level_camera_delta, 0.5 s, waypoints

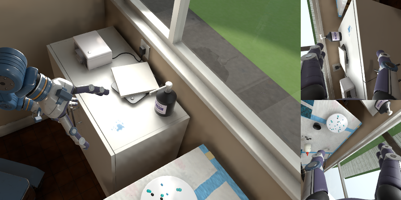R -97 586 415, 67 74 8, 20 -29 94, 126, tips 0 -75 146, 12 74 147, -12 74 147. L -265 963 701, 90 42 11, -42 91 -5, 126, tips 0 75 145, 12 -74 147, -12 -74 147. Camera 1401, 7 77 63, 100 -9 0

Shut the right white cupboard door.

done
